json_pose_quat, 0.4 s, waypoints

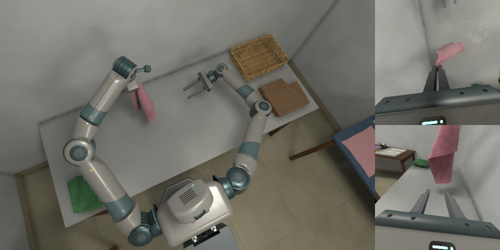R 682 -271 287, 0 91 -42, 100 0 0, 51. L 698 30 592, 34 0 -94, -94 0 -34, 7. Base. Camera 105 32 1519, 29 -16 -94, -42 -91 3
{"right": {"position": [0.682, -0.271, 0.287], "rotation": [0.380, -0.595, -0.597, -0.381], "gripper": 0.051}, "left": {"position": [0.698, 0.030, 0.592], "rotation": [0.123, -0.697, 0.696, -0.122], "gripper": 0.007}, "base": [0.000, 0.000, 0.000]}

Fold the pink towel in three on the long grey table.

{"right": {"position": [0.682, -0.272, 0.287]}, "left": {"gripper": 0.004}}
